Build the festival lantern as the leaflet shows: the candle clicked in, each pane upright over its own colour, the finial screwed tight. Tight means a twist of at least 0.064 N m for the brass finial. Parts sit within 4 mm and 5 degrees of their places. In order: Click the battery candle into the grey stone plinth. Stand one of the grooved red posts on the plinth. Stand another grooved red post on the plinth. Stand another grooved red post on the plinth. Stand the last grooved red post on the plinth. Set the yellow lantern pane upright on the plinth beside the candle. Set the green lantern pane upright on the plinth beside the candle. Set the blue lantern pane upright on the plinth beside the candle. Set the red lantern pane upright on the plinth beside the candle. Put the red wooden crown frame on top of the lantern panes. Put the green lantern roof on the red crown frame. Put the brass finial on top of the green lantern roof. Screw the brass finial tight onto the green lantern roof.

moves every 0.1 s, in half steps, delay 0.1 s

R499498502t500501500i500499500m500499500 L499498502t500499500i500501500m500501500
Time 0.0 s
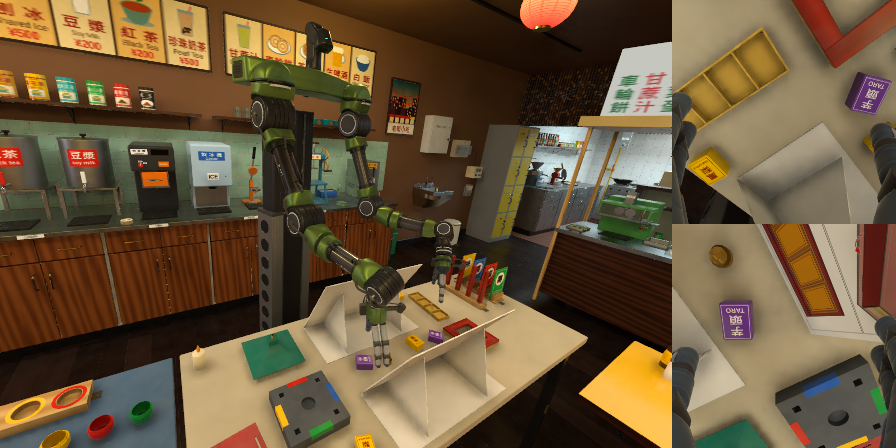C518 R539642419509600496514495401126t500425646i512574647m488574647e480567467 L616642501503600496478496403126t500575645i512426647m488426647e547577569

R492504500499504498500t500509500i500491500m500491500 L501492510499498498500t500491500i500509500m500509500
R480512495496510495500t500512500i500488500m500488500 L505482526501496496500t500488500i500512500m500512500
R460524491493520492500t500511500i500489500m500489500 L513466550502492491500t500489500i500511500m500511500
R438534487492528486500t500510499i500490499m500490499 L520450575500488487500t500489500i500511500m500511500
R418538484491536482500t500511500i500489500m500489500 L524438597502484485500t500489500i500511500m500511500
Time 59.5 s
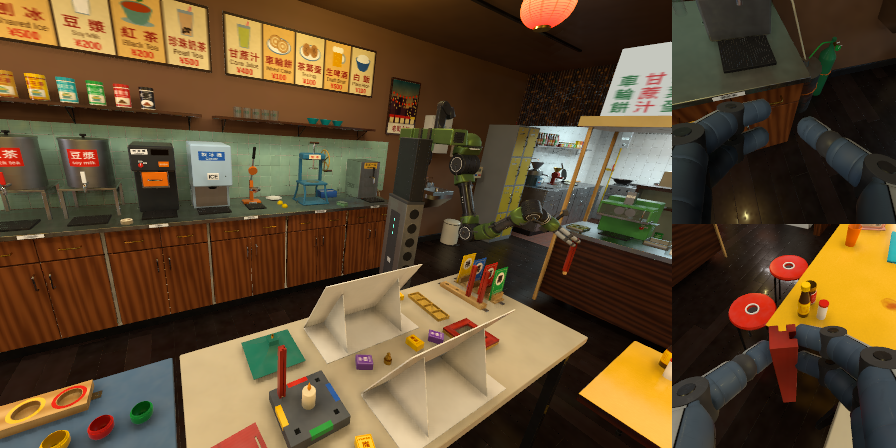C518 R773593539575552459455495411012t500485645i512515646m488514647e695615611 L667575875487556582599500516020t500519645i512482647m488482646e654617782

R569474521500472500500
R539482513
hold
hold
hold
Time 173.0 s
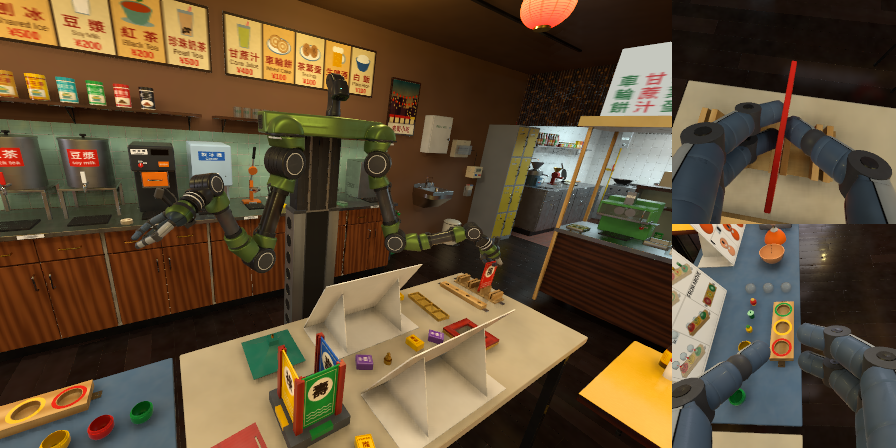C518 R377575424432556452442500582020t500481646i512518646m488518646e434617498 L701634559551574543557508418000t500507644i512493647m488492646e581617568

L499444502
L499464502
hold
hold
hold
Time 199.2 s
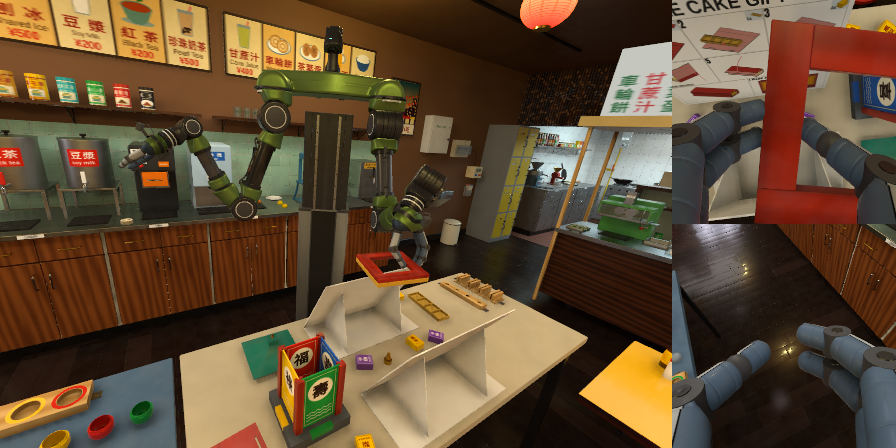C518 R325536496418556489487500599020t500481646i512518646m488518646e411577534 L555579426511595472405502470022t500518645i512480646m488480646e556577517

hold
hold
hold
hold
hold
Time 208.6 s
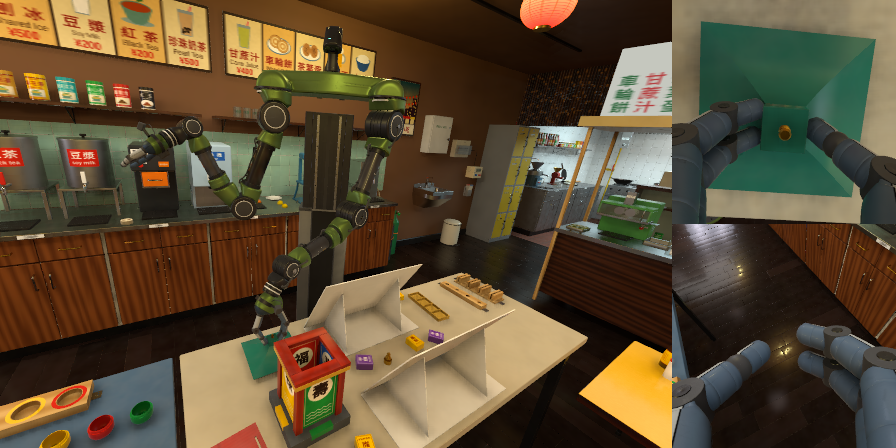C518 R324535498418556491489500599020t500481646i512518646m488518646e410577536 L460662441515595473413500450030t500524645i512477647m488476647e523575521

L502496501t500470485i500525490m500525490
L502484501
L501470502i500525490m500525490
L501458502t500473487
L501454504
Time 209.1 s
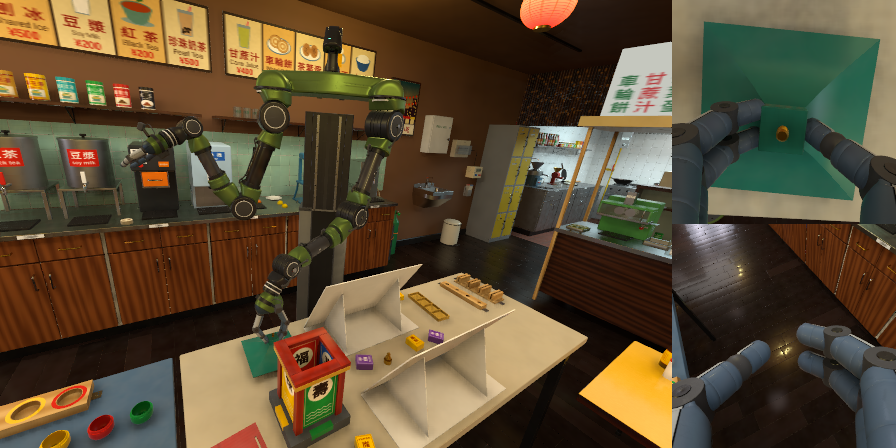C518 R324535498418556491489500599020t500481646i512518646m488518646e410577536 L460660441515595473413500450025t500521644i512478646m488478646e523575522

L503464503
hold
hold
hold
hold
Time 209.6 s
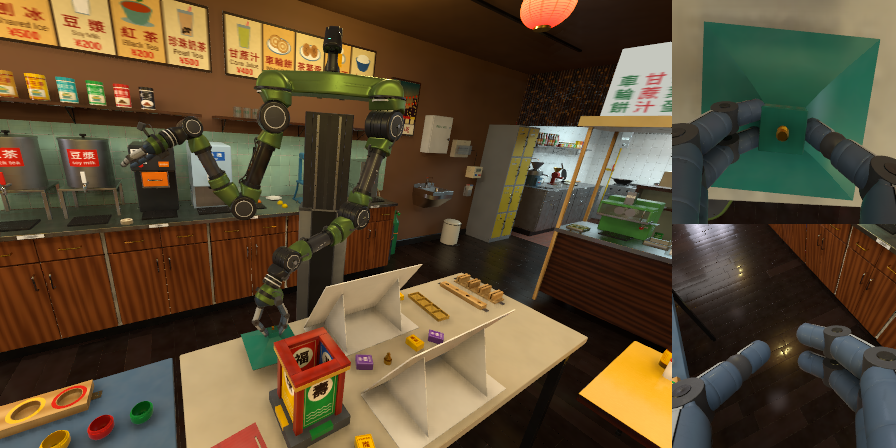C518 R324535498418556491489500599020t500481646i512518646m488518646e410577536 L460654441515595473413500450025t500521644i512478646m488478646e525576523

L498478499
L494456493
L486426481
L480404468501500498500
L473386458
L471376452503500497500
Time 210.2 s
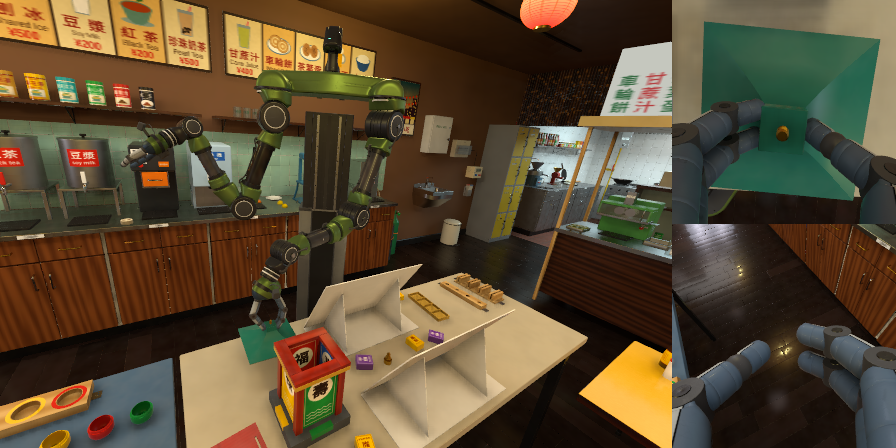C518 R324535498418556491489500599020t500481646i512518646m488518646e410577536 L458645438515595473413500450025t500521644i512478646m488478646e524576522

L473372450503500497500
L478372448503500497500
L488372445
L499376440501500498500
L517390430501500498500
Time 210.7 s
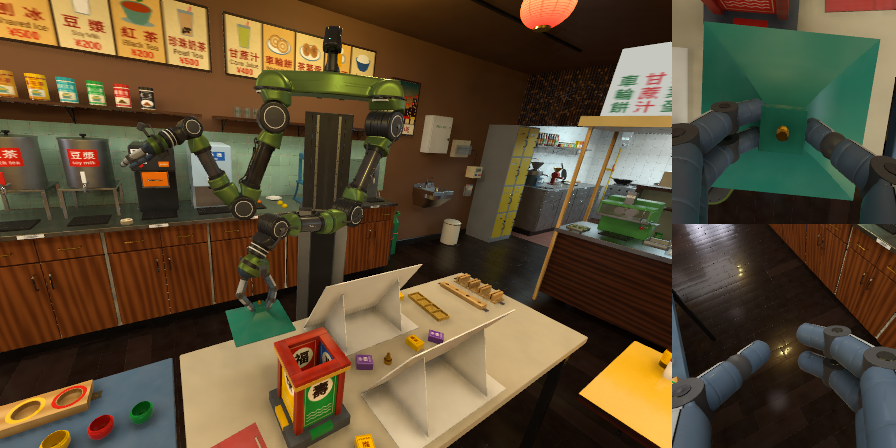C518 R324535498418556491489500599020t500481646i512518646m488518646e410577536 L453619427517595475413503451025t500521644i512478646m488478646e517570513

L536406418
L563432410
L581454407500502500500
L599472412
L610484420
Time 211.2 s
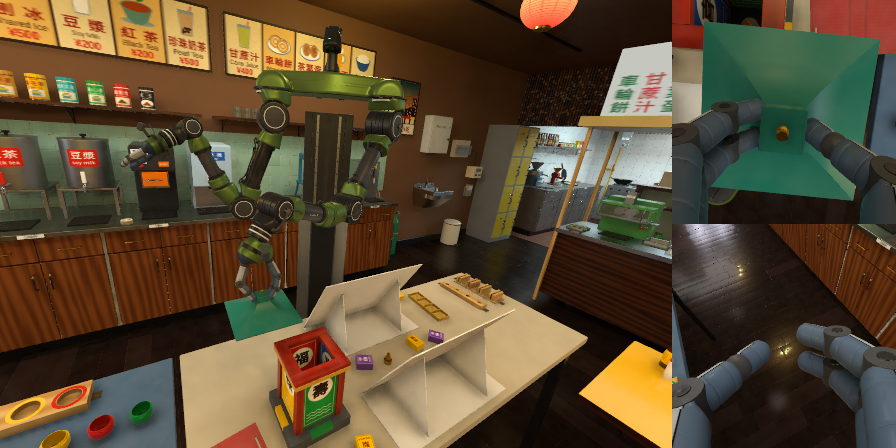C518 R324535498418556491489500599020t500481646i512518646m488518646e410577536 L461602410518595476413504451025t500521644i512478646m488478646e516563501

L619492430498498501500
L622498439
L613502452498496501500t500474488i500526489
L596508465
L570518477
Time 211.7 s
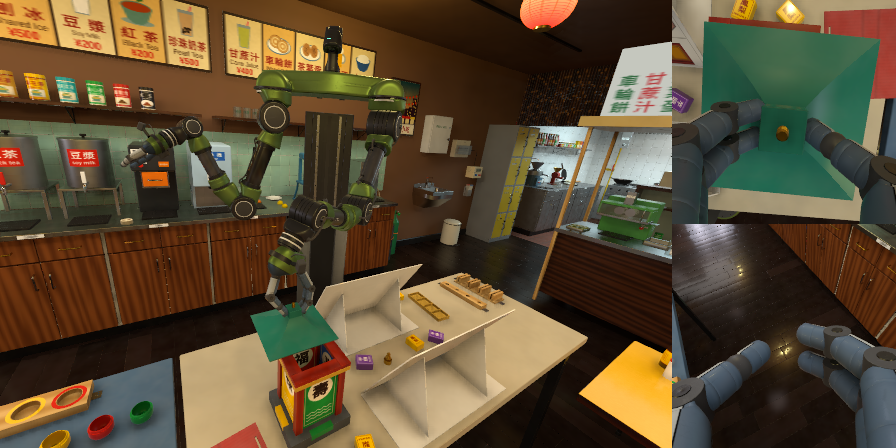C518 R324535498418556491489500599020t500481646i512518646m488518646e410577537 L484600395518595476413504450025t500521644i512478646m488478646e525563495

L547528488500498500500
L526540495
L514544498
L507532502
L503516503
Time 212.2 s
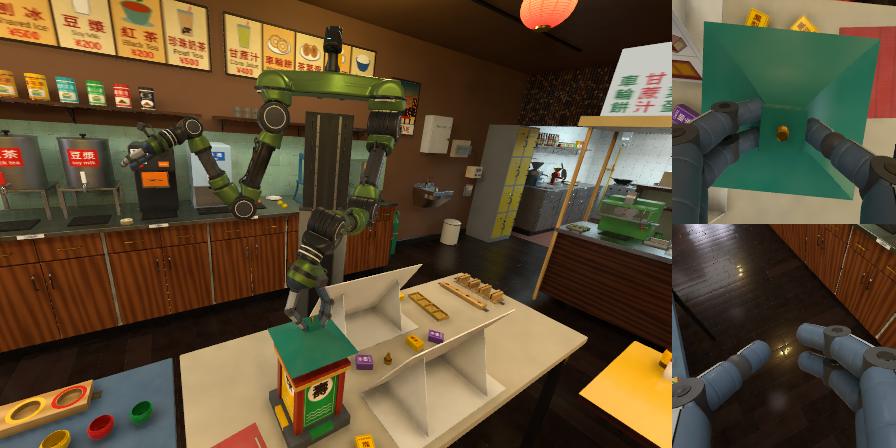C518 R324535498418556491489500599020t500481646i512518646m488518646e410577537 L494607392518595476414504449025t500521644i512478646m488478646e529564495

hold
hold
hold
L501500502
L501502502498498499500
L501504502
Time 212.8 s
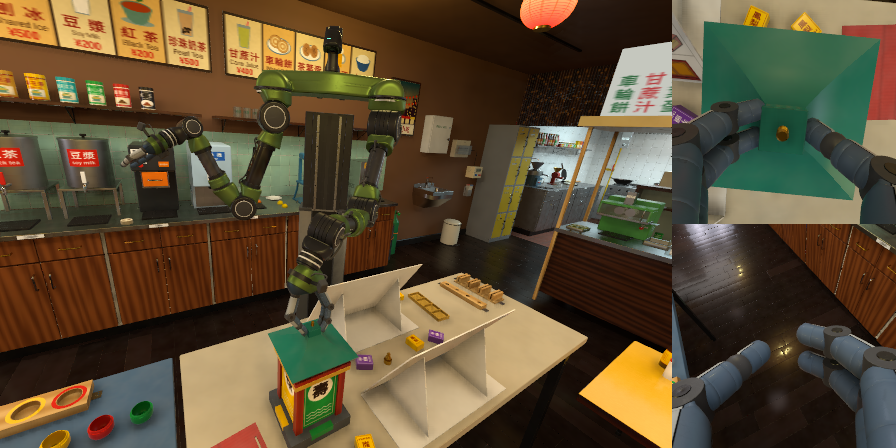C518 R324535498418556491489500599020t500481646i512518646m488518646e410577537 L494609392518595476414504449025t500521644i512478646m488478646e529564495

L501508504
L503512503500500500500
L503514503
L503516503
L502516501
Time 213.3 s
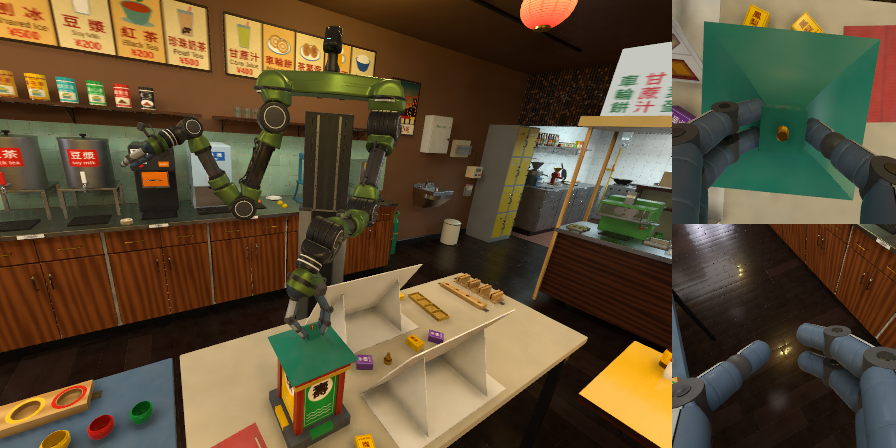C518 R324535498418556491489500599020t500481646i512518646m488518646e410577537 L494612392519595476414504448025t500521644i512478646m488478646e529564495

hold
hold
L501500504
Lt500474489m500526489
hold
hold
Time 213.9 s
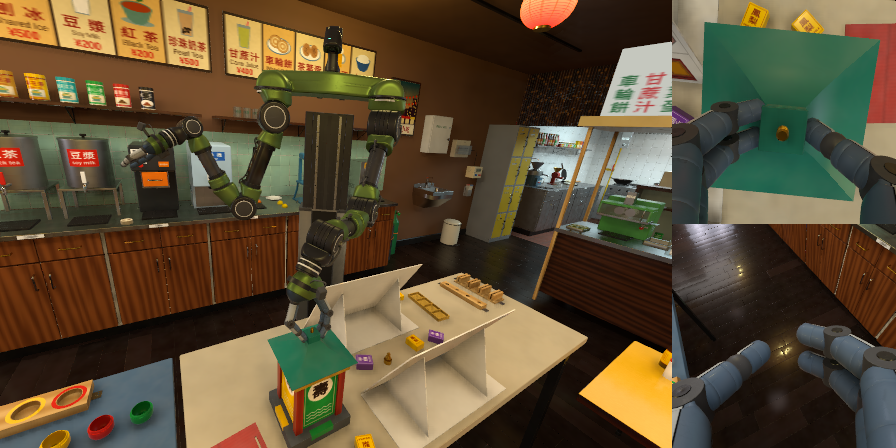C518 R324535498418556491489500599020t500481646i512518646m488518646e410577537 L494614392519595476414504448025t500521644i512478646m488478646e529564495

L503502503t500486496i500514496m500514496
Lt500500499i500501500m500500501
Lt500501500i500499500m500498500
Lt500502500i500497500m500497500
Lt500503500i500497500m500497500
L502496501t500507501i500492500m500493500
L502478501t500508501
L502456501t500506501i500495500
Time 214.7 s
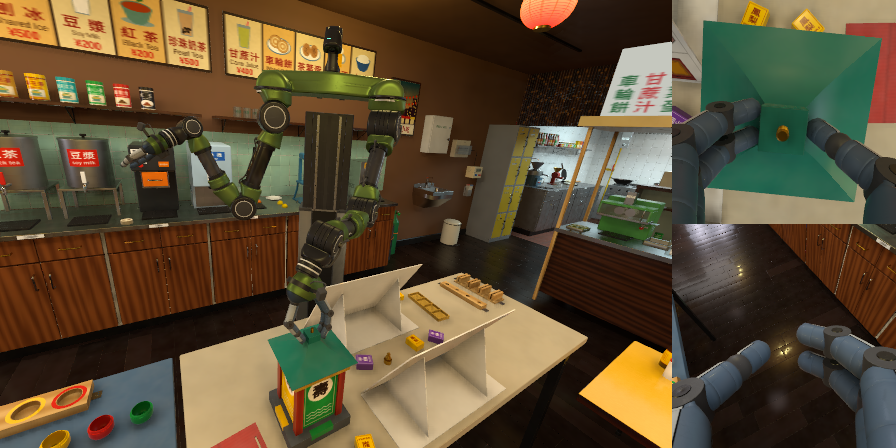C518 R324535498418556491489500599020t500481646i512518646m488518646e410577536 L494614392519595476414504449035t500526644i512474647m488474647e529564496

L503430503
L506414505t500500501i500501500m500501500
L511422509502504499500t500499500m500501500
L522442517504510499500t500499500
L542468529508520498500
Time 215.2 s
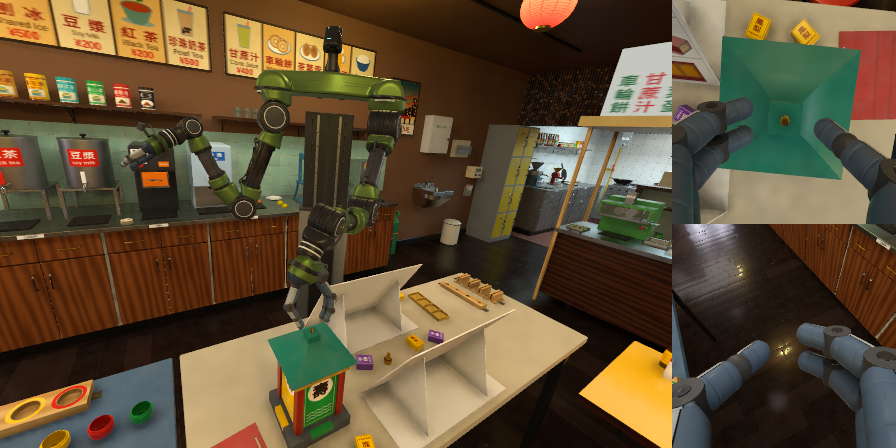C518 R324535498418556491489500599020t500481646i512518646m488518646e410577537 L494602392519595475414504449044t500531646i512469647m488470647e529564495

L563486544512528499500
L584508559514536498500
L595526568516540497500
L600552571516544497500
L599568569516544499500
